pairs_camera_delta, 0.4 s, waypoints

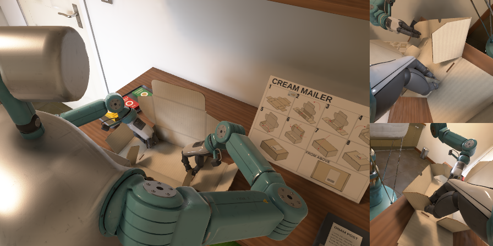R 23 165 979, -6 83 56, -86 -33 39, 0, tips 16 39 124, 21 50 125, 6 51 123. L -142 85 1140, 15 59 79, -86 -32 40, 0, tips 15 -39 123, 21 -51 125, 3 -51 125. Base. Camera 847, -3 -74 -68

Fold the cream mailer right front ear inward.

R: position x=+10 y=+10 z=+29 rotation rx=-6.8 ry=-2.4 rz=+2.8 thumb thumb_x=+4 thumb_y=+31 thumb_z=-16 index index_x=-2 index_y=-24 index_z=-13 middle middle_x=-1 middle_y=-9 middle_z=-4 | L: position x=-1 y=+6 z=+6 rotation rx=-0.4 ry=-0.5 rz=+0.6 thumb thumb_x=+7 thumb_y=-32 thumb_z=-18 index index_x=-1 index_y=+22 index_z=-12 middle middle_x=+1 middle_y=+9 middle_z=-5 | base forward=+0 left=+0 turn_left=+0.0
